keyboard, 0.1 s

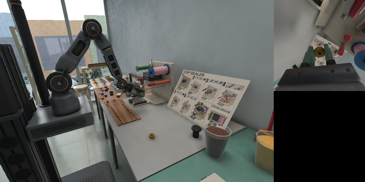R 17 316 876, 74 57 35, 13 -64 76, 29. Base. Camera 452, -2 32 95, 100 7 0

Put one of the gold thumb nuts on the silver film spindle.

> r11 w3 k1 q1 l4 x10
